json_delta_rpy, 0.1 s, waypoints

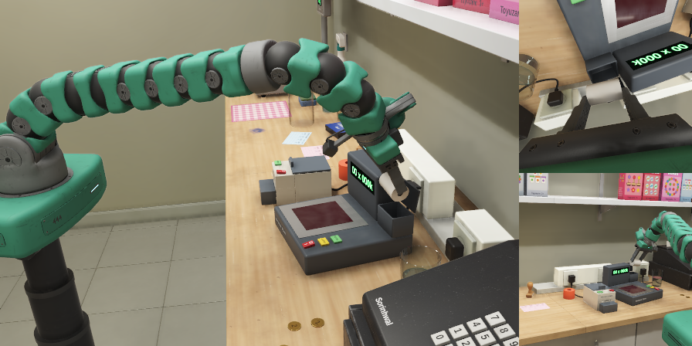R 859 15 178, 33 34 -88, -44 88 18, 56. Camera 846 -989 628, -23 89 -39, 97 22 -7

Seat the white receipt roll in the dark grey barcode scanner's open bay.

{"arm": {"position": {"x": 7.3, "y": 13.3, "z": -36.4}, "grip": 0.47}}
